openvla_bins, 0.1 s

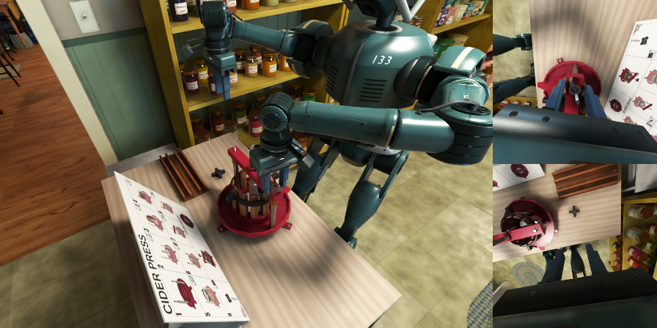R -72 -220 775, 4 75 66, -53 -55 65, 41. L 70 55 634, 5 75 66, -90 32 -30, 37. Base. Camera 1438, -4 -75 -66

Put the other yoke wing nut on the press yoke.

127 127 126 128 131 130 94 129 123 124 128 128 128 85 128 128 128
